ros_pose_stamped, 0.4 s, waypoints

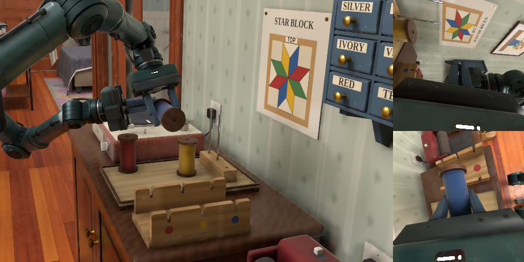R 517 -87 221, 17 -51 -85, -98 1 -20, 44. L 518 41 228, 88 -43 20, -21 2 98, 5. Base. Camera 175 -1074 500, 37 88 -28, 92 -38 4
right_pose: {position: {x: 0.5167, y: -0.0871, z: 0.2205}, orientation: {x: 0.656, y: -0.701, z: 0.253, w: 0.116}}
right_gripper: {position: 0.0441}
left_pose: {position: {x: 0.5178, y: 0.0411, z: 0.2276}, orientation: {x: 0.549, y: 0.315, z: 0.436, w: 0.640}}
left_gripper: {position: 0.0046}
base: {forward: 0.0000, left: 0.0000, turn_left: 0.000}

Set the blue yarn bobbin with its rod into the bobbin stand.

right_pose: {position: {x: 0.5164, y: -0.0868, z: 0.2210}, orientation: {x: 0.657, y: -0.701, z: 0.253, w: 0.116}}
right_gripper: {position: 0.0342}
left_pose: {position: {x: 0.5169, y: -0.0139, z: 0.2278}, orientation: {x: 0.550, y: 0.314, z: 0.436, w: 0.640}}
left_gripper: {position: 0.0002}
base: {forward: -0.0002, left: 0.0001, turn_left: 0.000}
